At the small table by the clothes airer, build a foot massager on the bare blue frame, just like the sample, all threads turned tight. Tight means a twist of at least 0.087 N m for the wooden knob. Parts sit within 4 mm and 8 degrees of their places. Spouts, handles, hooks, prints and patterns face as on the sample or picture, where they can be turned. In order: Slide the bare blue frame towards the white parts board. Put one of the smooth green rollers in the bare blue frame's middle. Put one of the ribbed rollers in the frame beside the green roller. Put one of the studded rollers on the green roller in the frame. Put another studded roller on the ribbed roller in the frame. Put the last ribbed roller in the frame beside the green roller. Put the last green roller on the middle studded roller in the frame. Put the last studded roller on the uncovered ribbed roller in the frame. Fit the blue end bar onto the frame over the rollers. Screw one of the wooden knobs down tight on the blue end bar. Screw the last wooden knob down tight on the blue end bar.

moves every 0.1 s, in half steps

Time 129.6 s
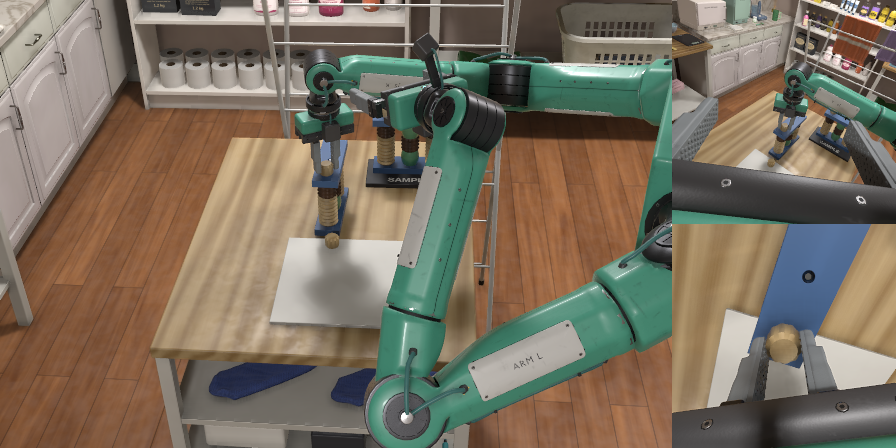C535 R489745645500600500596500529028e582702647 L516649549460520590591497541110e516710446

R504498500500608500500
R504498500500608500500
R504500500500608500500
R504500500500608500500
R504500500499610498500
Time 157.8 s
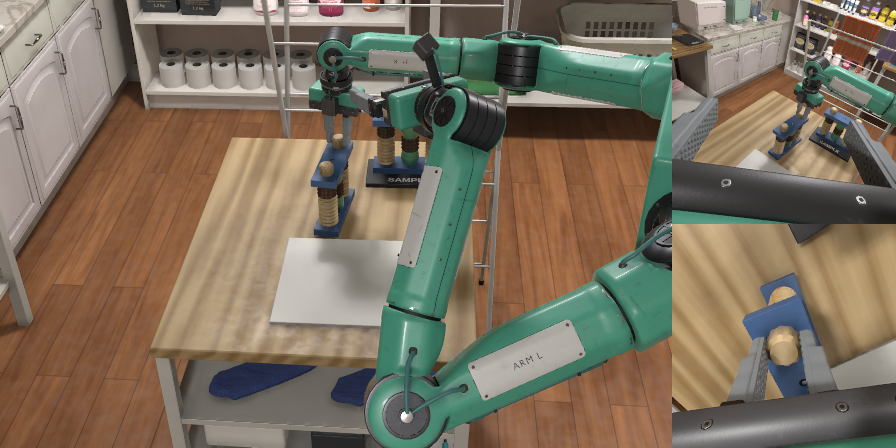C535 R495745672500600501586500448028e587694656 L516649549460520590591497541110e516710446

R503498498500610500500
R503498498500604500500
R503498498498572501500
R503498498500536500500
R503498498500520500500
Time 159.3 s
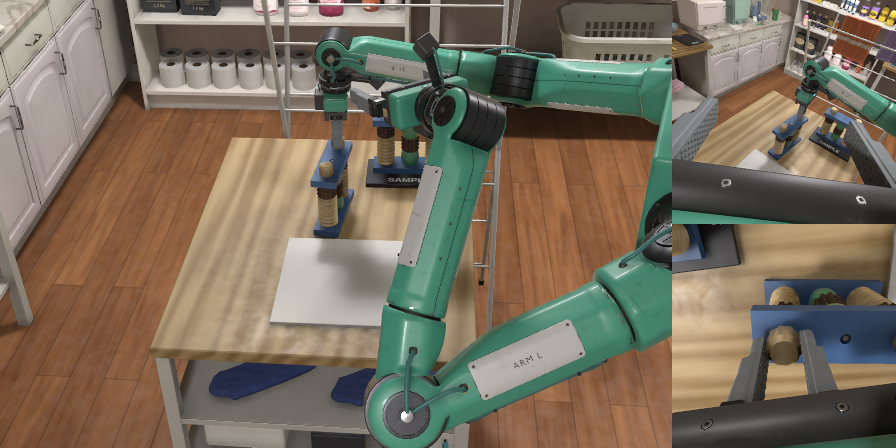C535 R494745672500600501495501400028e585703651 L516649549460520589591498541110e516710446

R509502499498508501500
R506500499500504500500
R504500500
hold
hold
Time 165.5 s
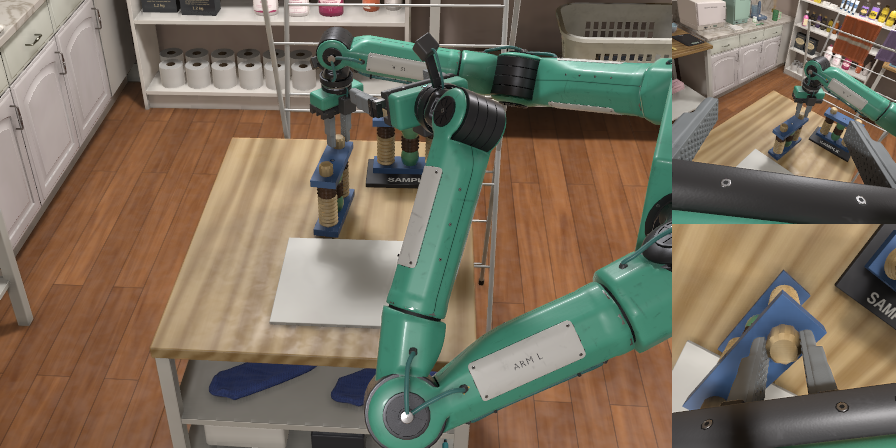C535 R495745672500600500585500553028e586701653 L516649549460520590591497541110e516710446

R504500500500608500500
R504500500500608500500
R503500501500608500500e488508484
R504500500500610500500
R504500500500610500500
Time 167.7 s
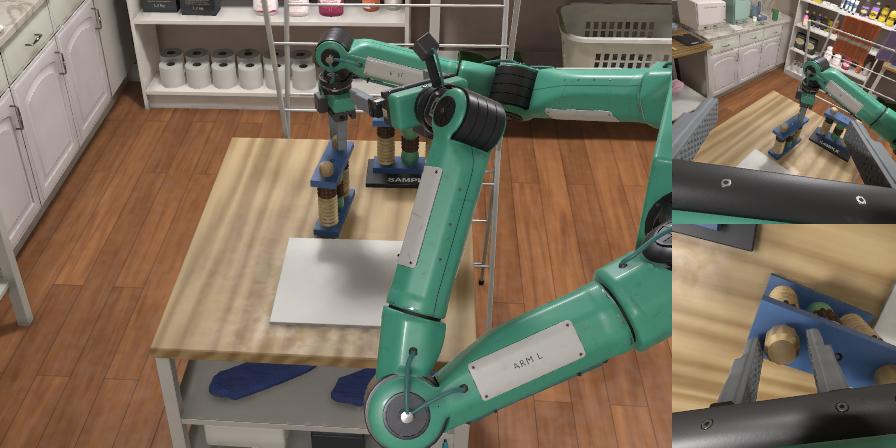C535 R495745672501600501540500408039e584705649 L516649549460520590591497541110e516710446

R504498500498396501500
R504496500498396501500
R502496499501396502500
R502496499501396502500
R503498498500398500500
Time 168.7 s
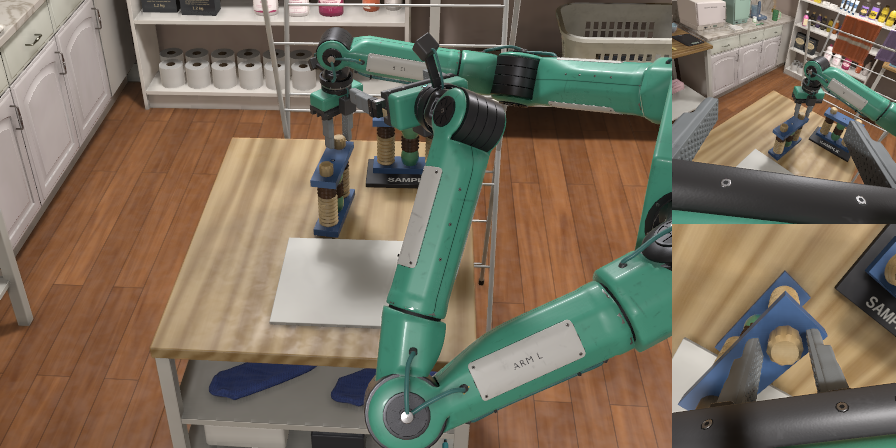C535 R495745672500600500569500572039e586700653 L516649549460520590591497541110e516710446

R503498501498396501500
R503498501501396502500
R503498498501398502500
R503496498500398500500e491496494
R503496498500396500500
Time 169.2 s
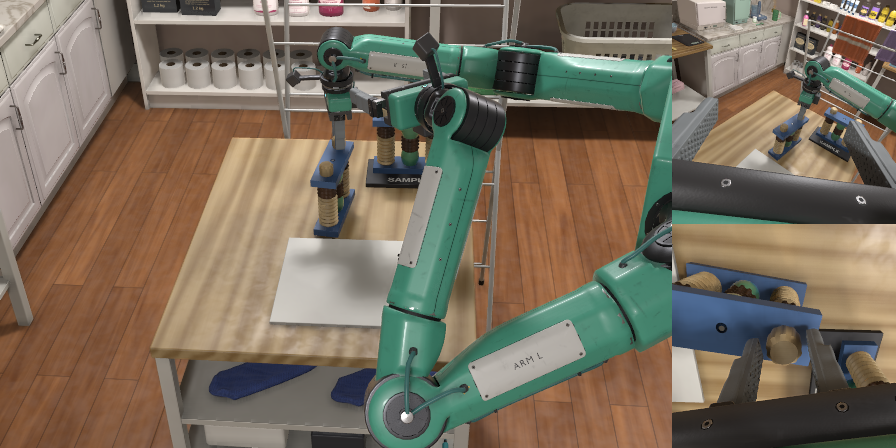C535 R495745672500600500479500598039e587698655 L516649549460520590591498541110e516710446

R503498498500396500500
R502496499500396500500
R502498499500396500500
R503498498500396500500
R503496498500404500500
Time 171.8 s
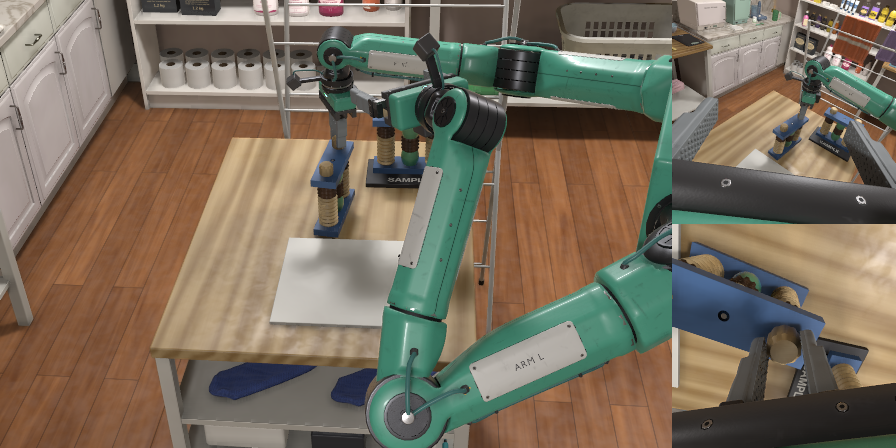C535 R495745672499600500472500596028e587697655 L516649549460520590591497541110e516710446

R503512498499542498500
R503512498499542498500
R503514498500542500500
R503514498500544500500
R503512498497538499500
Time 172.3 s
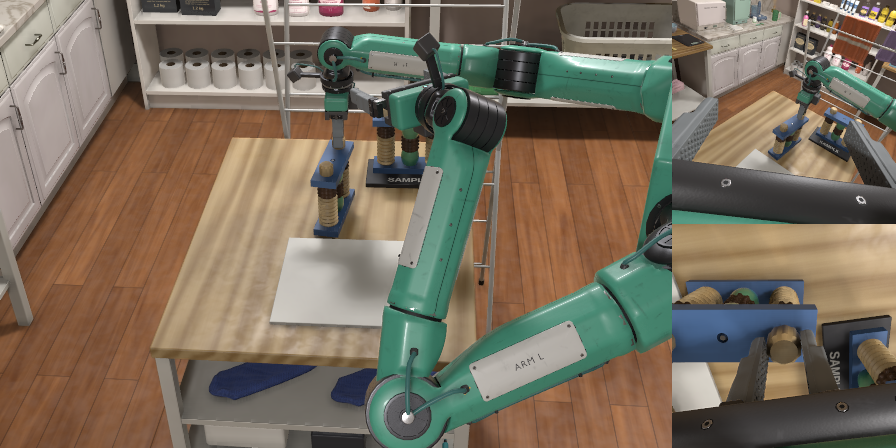C535 R495745672499600500510500599028e587698655 L516649549460520590591497541110e516710446

R503512498499526498500
R503514498500518500500
R502498499500494500500
hold
R502498499500494500500
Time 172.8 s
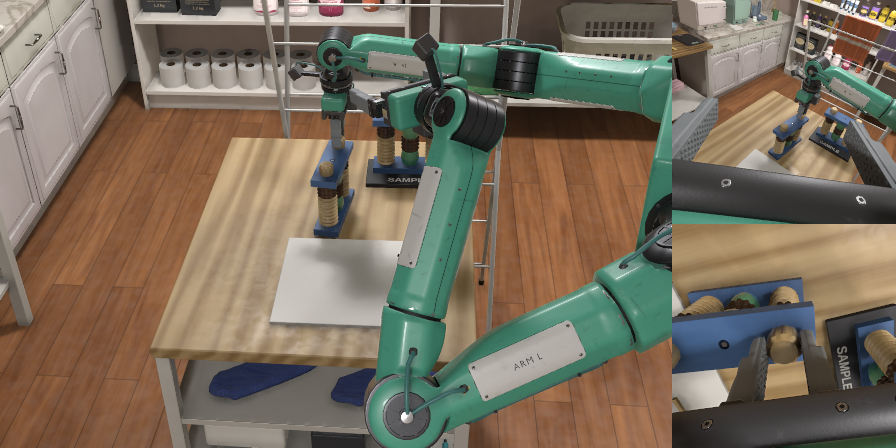C535 R495745672499600500517500598028e587698655 L516649549460520590591497541110e516710446

hold
hold
R504502500500502500500
R504508500500508500500
R504512500500514500500
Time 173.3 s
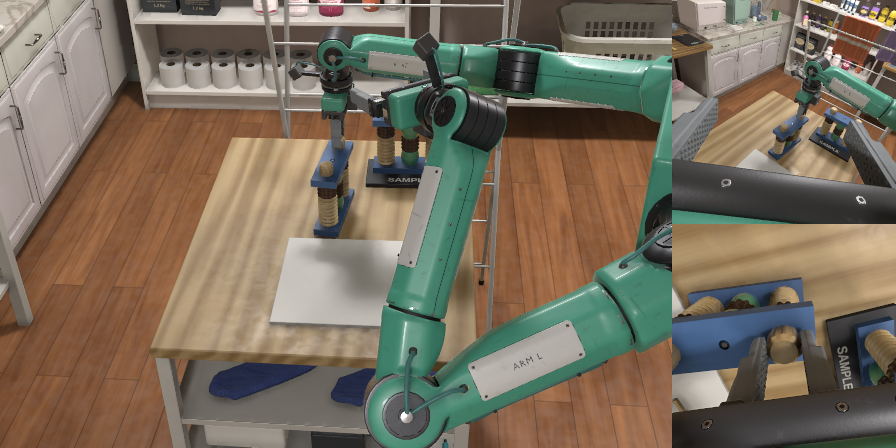C535 R495745672499600500519500598028e587698655 L516649549460520590591497541110e516710446

R504514500500518500500
R503516498499518498500
R504518500499518498500
R504518500499514498500
hold
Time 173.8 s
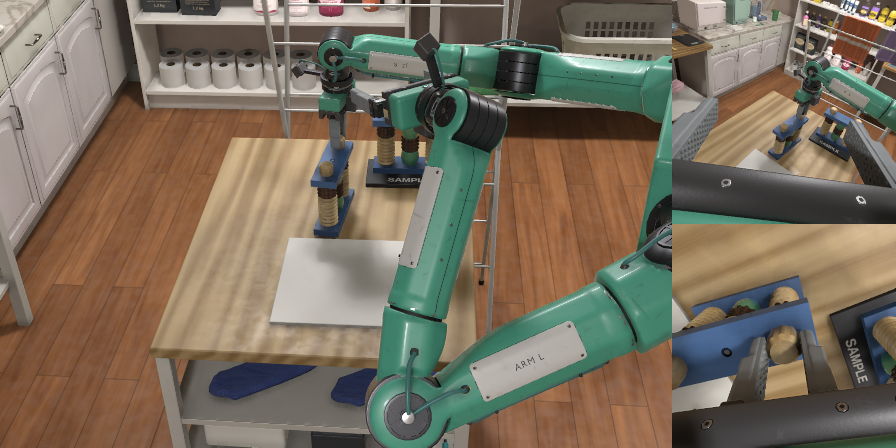C535 R495745672499600500532500595028e587698655 L516649549460520590591498541110e516710446

hold
hold
R503498501500500500500
R502496499500502500522
hold
hold
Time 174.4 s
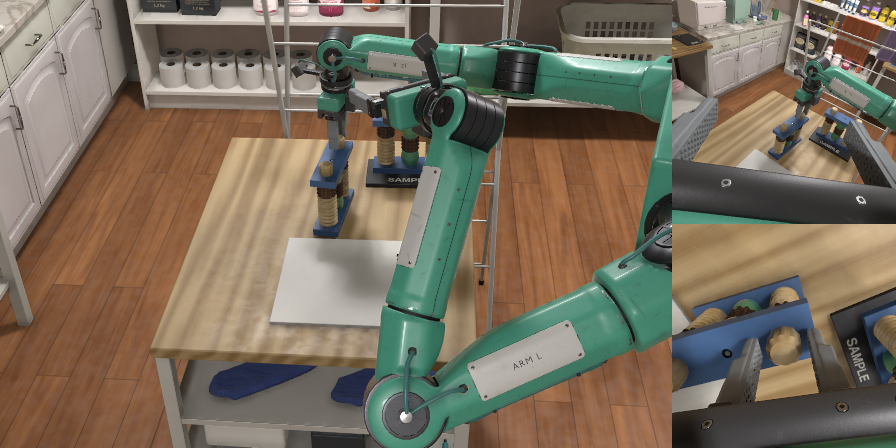C535 R494745673499600500534500594050e587698655 L516649549460520590591497541110e516710446

R506496499
R506492499
R503474498
R503452501
R508438514
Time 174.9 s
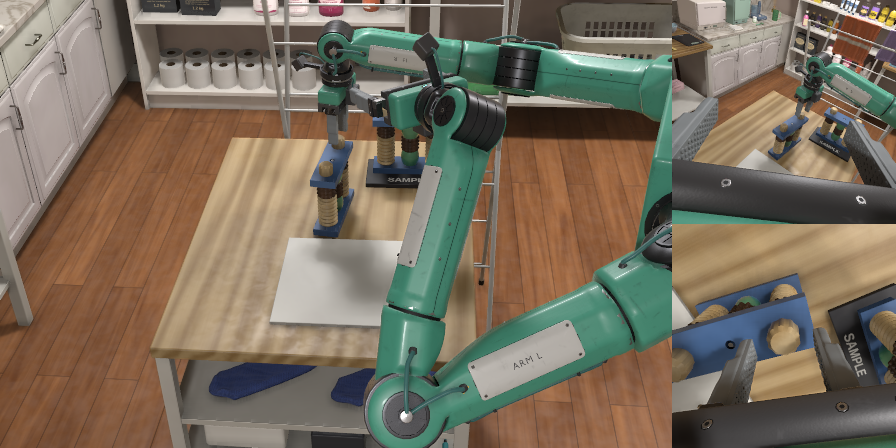C535 R495742673499600500534500594050e587696656 L516649549460520590591497541110e516710446

R517436532500500500530
R527452556
R533472573
R534482575
R530484564
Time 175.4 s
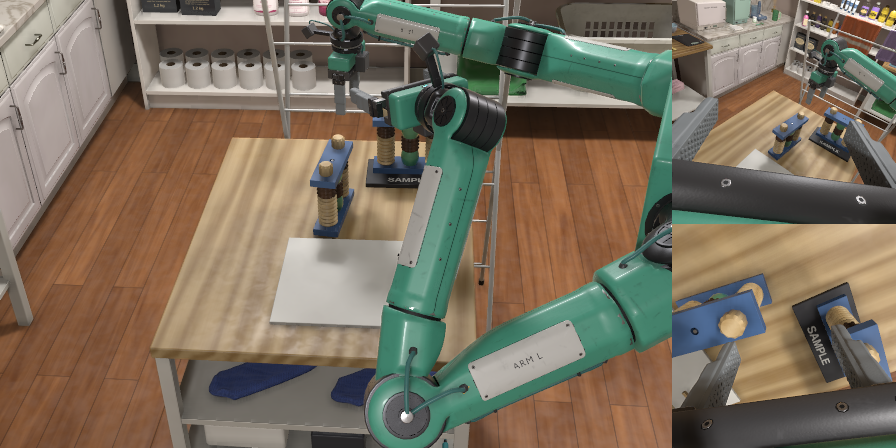C535 R501729688499600500534500594080e590688660 L516649549460520590591498541110e516710446

R523488545
R517490527
R510494513
hold
hold
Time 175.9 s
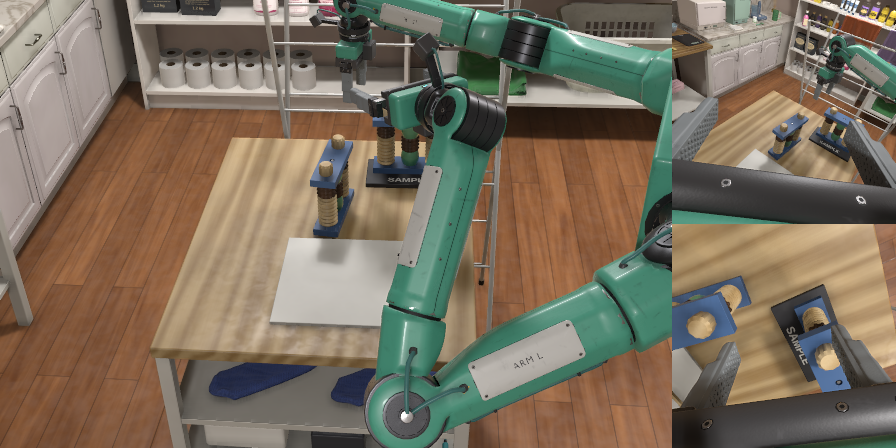C535 R504727696499600500534500594080e591686661 L516649549460520590591497541110e516710446

hold
hold
hold
hold
hold
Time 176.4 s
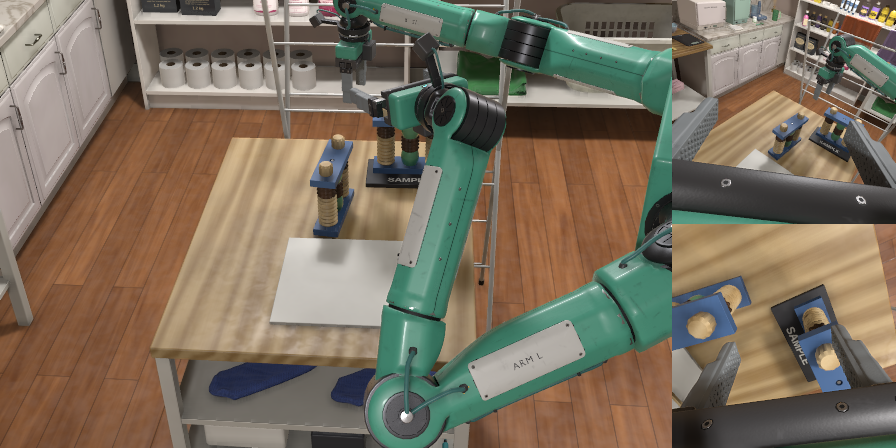C535 R504727696499600500534500594080e591686661 L516649549460520590591497541110e516710446

hold
hold
hold
hold
hold
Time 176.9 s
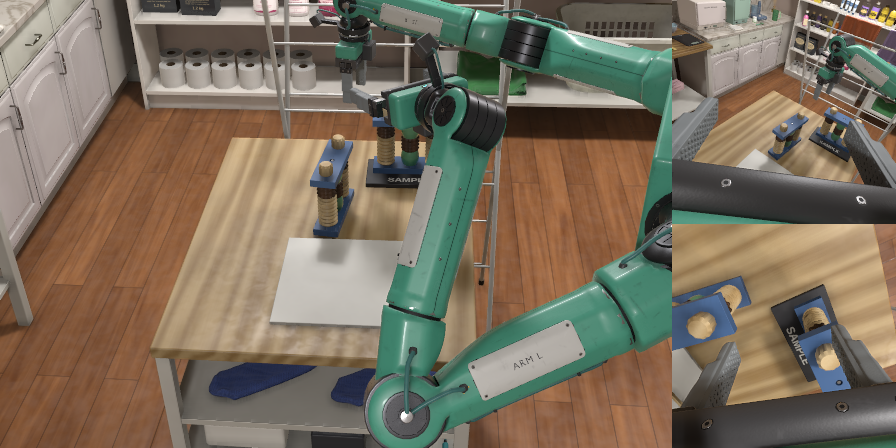C535 R504727696499600500534500594080e591686661 L516649549460520590591497541110e516710446

done
